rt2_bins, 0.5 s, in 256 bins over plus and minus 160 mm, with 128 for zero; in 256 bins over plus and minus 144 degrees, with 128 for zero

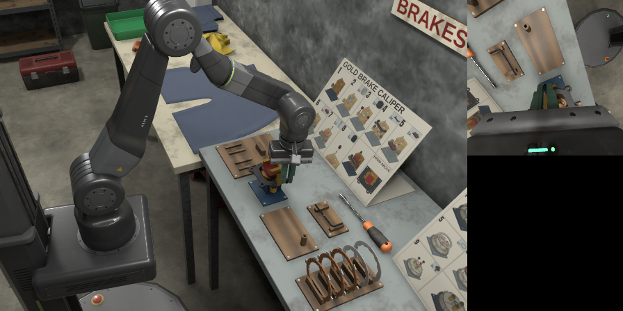R 559 1 135, 0 0 -100, -99 16 0, 7. Base. Camera 196 -799 970, 19 73 -66, 97 -23 2

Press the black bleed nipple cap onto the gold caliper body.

0 134 207 158 128 128 142 255 128 128 128
